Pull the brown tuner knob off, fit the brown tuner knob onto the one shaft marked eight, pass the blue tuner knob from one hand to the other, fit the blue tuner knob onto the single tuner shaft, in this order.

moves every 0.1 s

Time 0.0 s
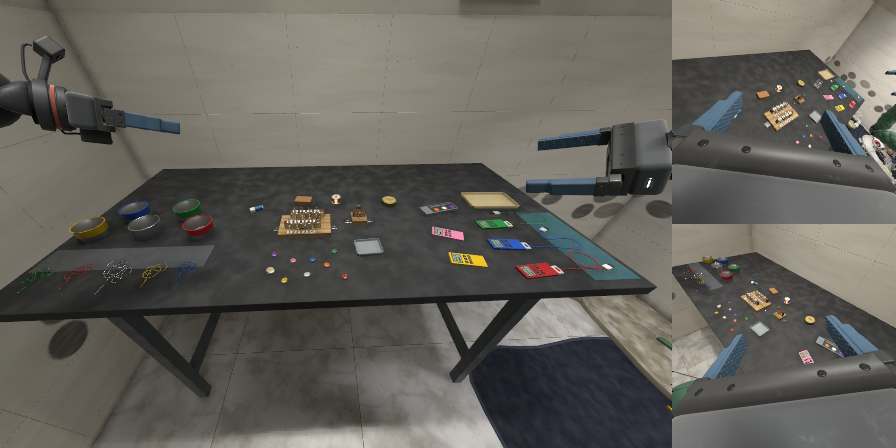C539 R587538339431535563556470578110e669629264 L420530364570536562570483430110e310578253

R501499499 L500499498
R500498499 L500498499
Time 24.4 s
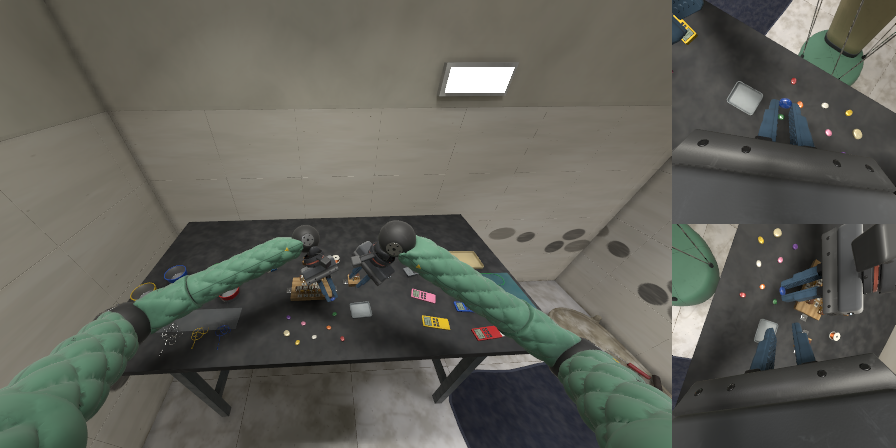C539 R516639354459590513440463571024e641640295 L500661355540578452411520458016e371632314

L523484508487503486500
L523486508488503486500
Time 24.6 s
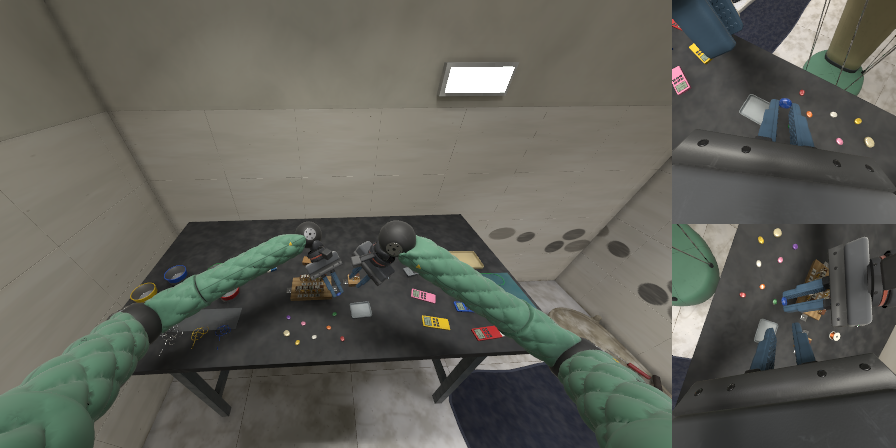C539 R516639354459590513440463571024e641640295 L505658357547568444413525458016e376635315

L524487509488502485500
L524488509488502485500
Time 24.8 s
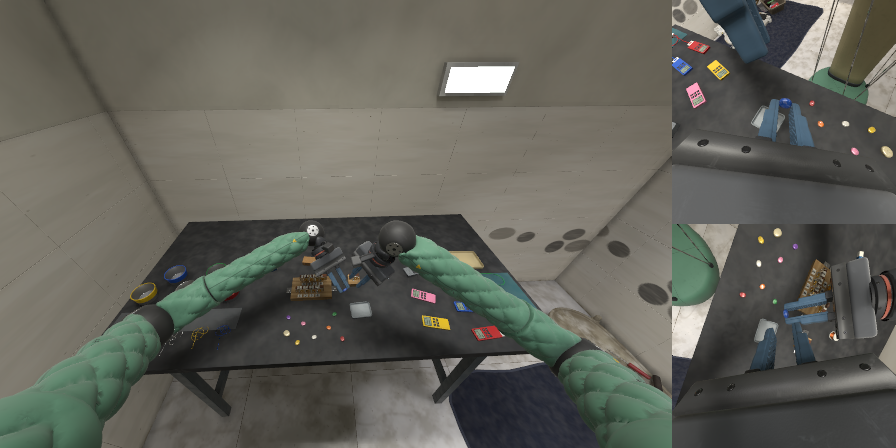C539 R516639354459590513440463571024e641640295 L511656359553557437415530457016e381638316

R499499499 L523488509488502486500
L521489508490501487500
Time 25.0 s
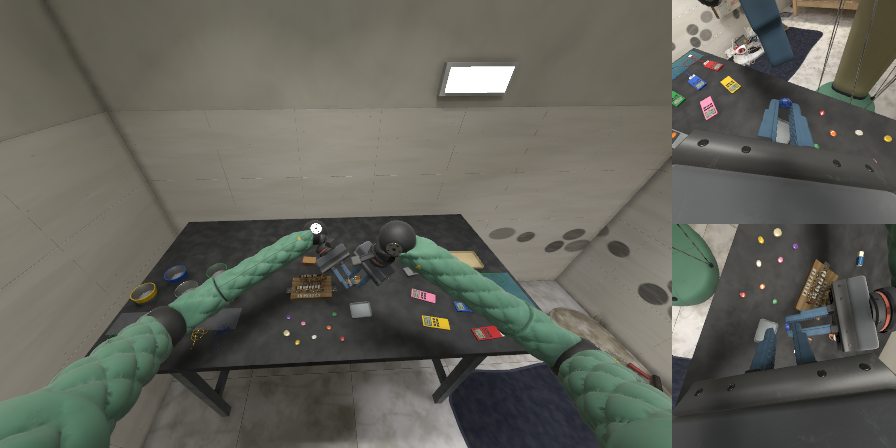C539 R516639354459590513440463571024e641640295 L516653361557545431418535455016e387642316

L515492506493501490500
L508495503496501494500
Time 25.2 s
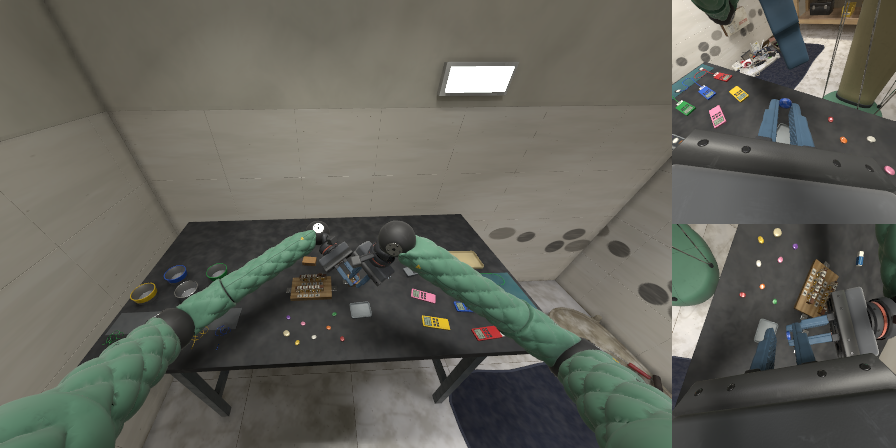C539 R516640354459590513440463571024e640640295 L518652362559538429420538454016e392644316

L503496501498500497500
hold
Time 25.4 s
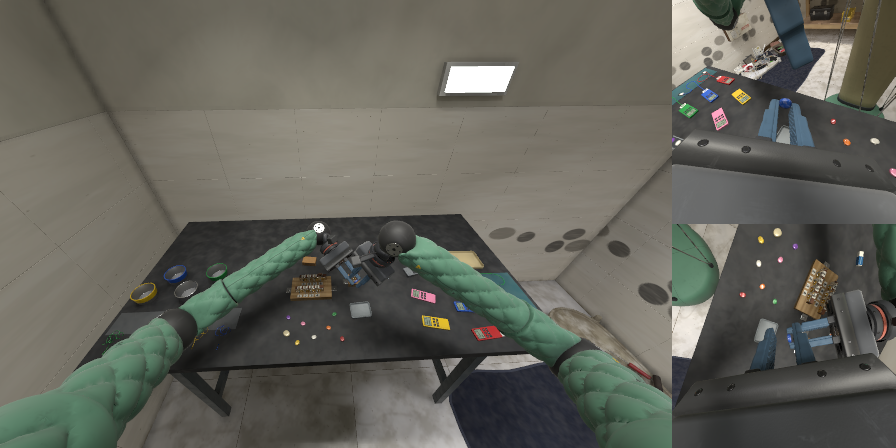C539 R516639354459590513440463571024e640640295 L519652362560537429420539454016e393645317

hold
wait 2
L500499499
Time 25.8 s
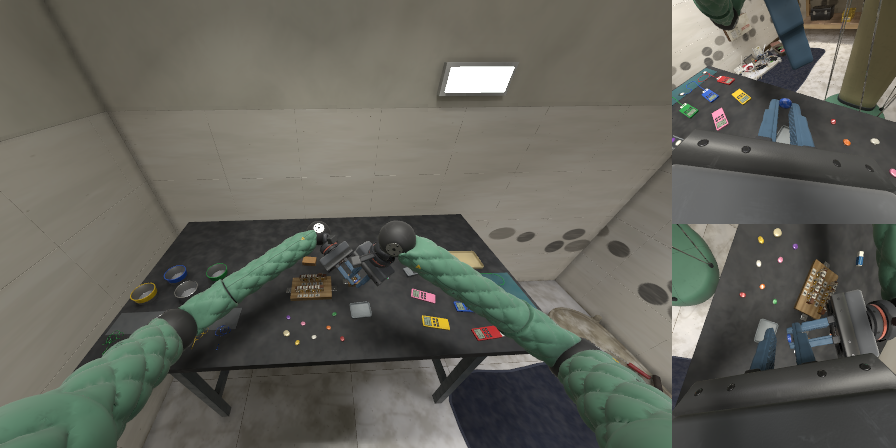C539 R516639354459590513440463571024e641640295 L519652362560537429421539454016e393645317

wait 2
R499498499
hold
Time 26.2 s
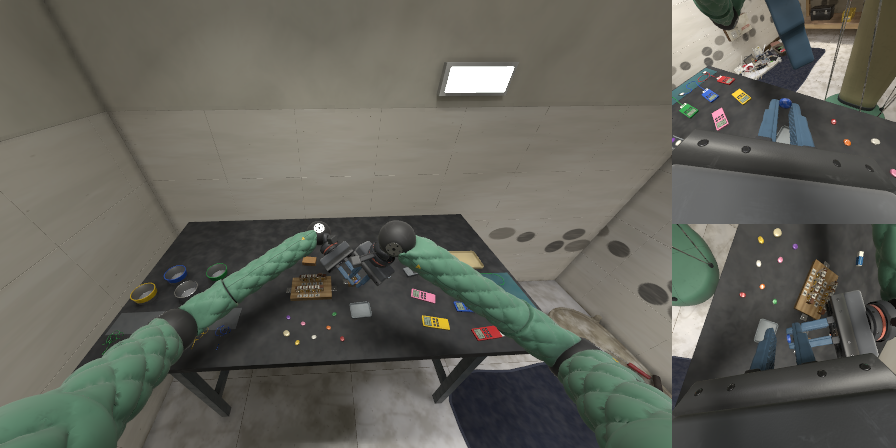C539 R516639354459590513440463571024e641640295 L519652362560537429421539454016e393645317

hold
hold
R500502501
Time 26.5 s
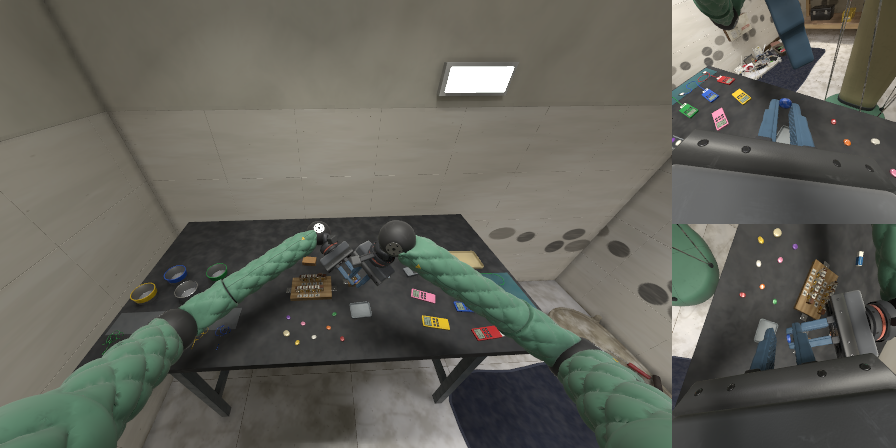C539 R516639354459590513440463571024e641640295 L519652362560537429421539454016e393645317

R500507504
R500512507
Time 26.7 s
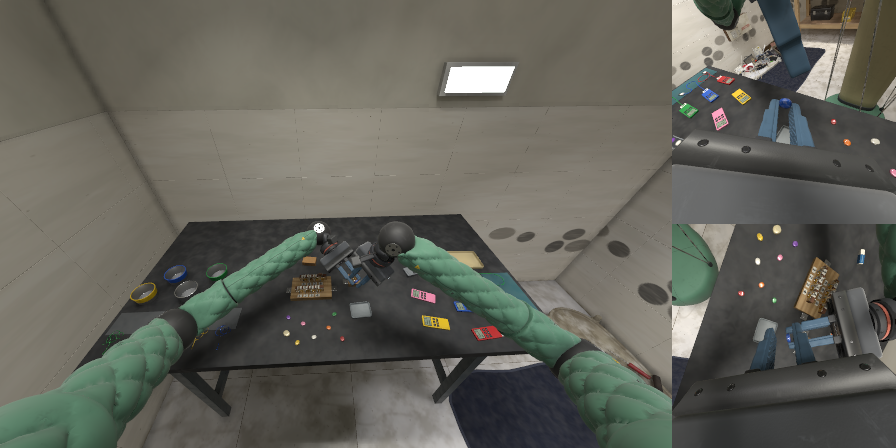C539 R516642356459590513440463571024e641641294 L519652362560537429421539454016e393645317

R501515509
R501514509500500500500
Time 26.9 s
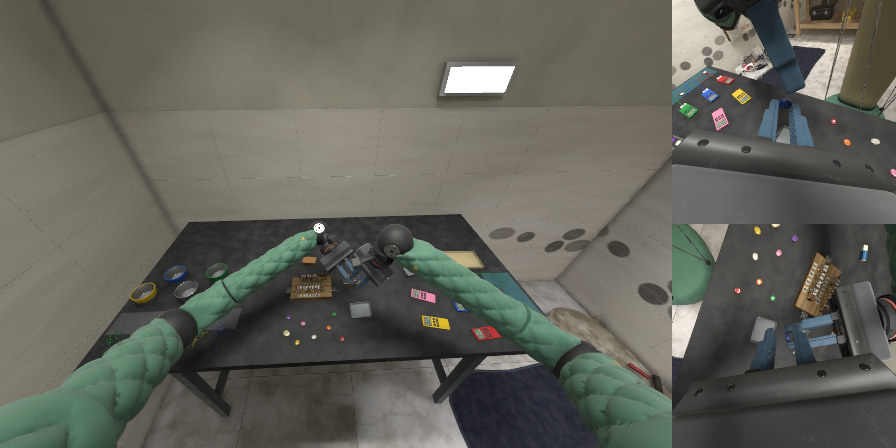C539 R517646358459590513440463571024e641641293 L519652362560537429421539454016e393645317

R501510507500500500497
R500508505
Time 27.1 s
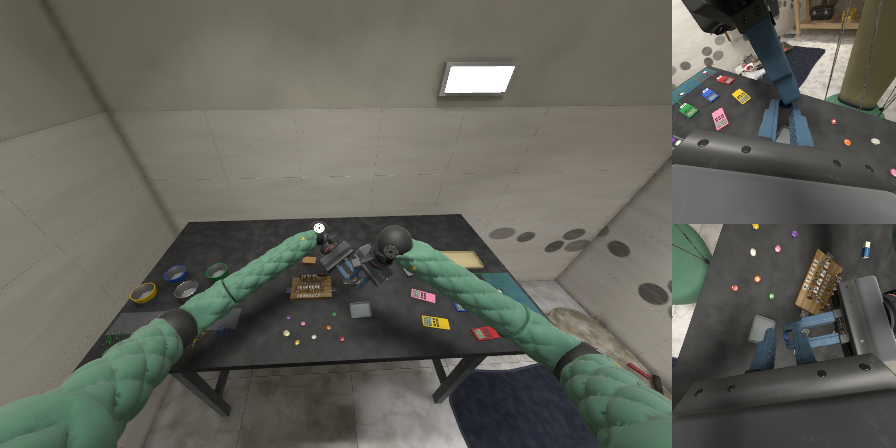C539 R517648360459590513440463571024e641641293 L519652362560537429421539454016e393645317

R500506503
R500504502
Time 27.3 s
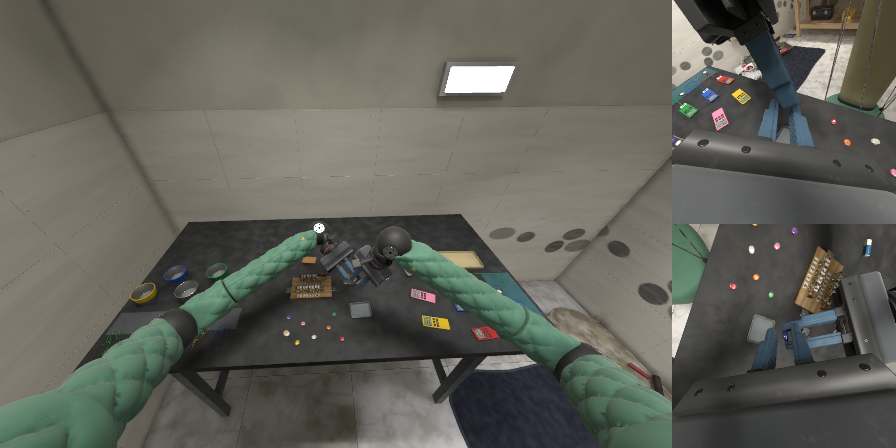C539 R517649361459590513440463571021e641642292 L519652362560537429421539454016e393645317

R500502501
hold
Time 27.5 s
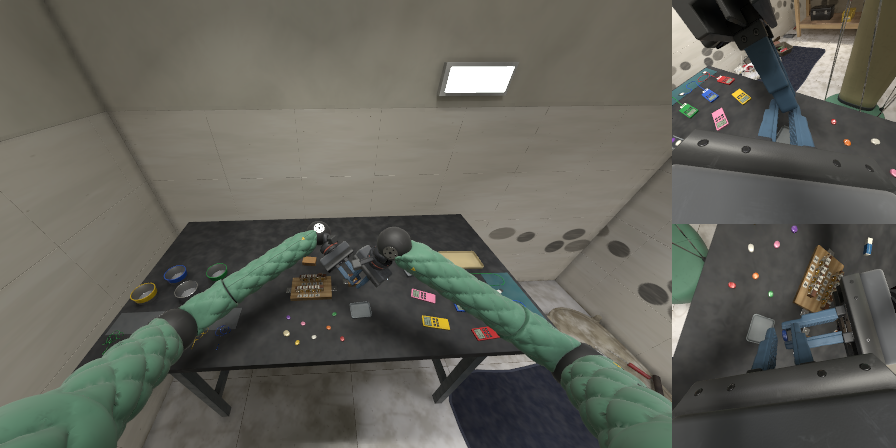C539 R517650361459590513440463571021e641642292 L519652362560537429421539454016e393645317

hold
R499499499500500500479
hold
